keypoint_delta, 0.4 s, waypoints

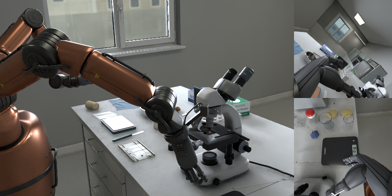R 128 420 737, 52 57 64, -2 75 -66, 81, tips 13 -11 103, 18 89 104, 3 90 105, -10 90 102. L -226 312 1334, 72 -11 -69, -70 -9 -71, 81, tips 13 10 103, 18 -89 104, 3 -89 105, -11 -90 102. Camera 573, -2 30 95, 100 5 0

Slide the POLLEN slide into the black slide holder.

done
